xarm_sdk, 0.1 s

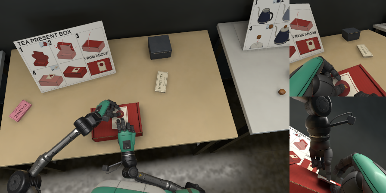R 488 21 904, 87 10 -49, 49 -9 86, 22, tips 15 25 124, 24 62 125, 7 63 125, -10 40 65, -21 39 59. L 556 29 891, -1 -58 -82, -100 5 -3, 2, tips 16 -35 124, 16 -59 126, 6 -43 74, -10 -40 66, -22 -39 59. Base. Camera 190 -62 1898, 39 -4 -92, -12 -99 0
right.set_servo_cartesian([488.1, 21.1, 904.1, 119.3, -7.4, 92.4])
right.set_gripper_position(196)
right.move_thumb(14.9, 25.3, 124.3)
right.move_index(23.9, 62.3, 125.2)
right.move_middle(6.6, 62.6, 124.7)
right.move_ring(-9.9, 40.2, 65.1)
right.move_little(-21.3, 39.0, 59.4)
left.set_servo_cartesian([556.2, 28.9, 891.5, -178.2, -35.3, -94.1])
left.set_gripper_position(14)
left.move_thumb(16.2, -34.7, 124.2)
left.move_index(15.8, -59.5, 125.8)
left.move_middle(6.4, -43.1, 74.0)
left.move_ring(-9.5, -40.3, 65.6)
left.move_little(-21.5, -39.0, 59.0)
base.move(0.0, 0.0, 0.0)

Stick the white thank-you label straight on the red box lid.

right.set_servo_cartesian([485.4, 21.5, 903.8, 119.4, -7.5, 92.5])
right.set_gripper_position(198)
right.move_thumb(15.9, 25.7, 124.4)
right.move_index(24.3, 62.4, 125.2)
right.move_middle(6.7, 62.8, 124.8)
right.move_ring(-10.0, 40.1, 65.1)
right.move_little(-21.0, 39.0, 59.5)
left.set_servo_cartesian([555.3, 28.9, 887.1, -178.7, -34.7, -93.8])
left.set_gripper_position(33)
left.move_thumb(11.7, -32.3, 124.2)
left.move_index(15.8, -59.5, 124.8)
left.move_middle(6.3, -43.2, 73.8)
left.move_ring(-9.5, -40.3, 65.8)
left.move_little(-21.4, -39.0, 58.5)
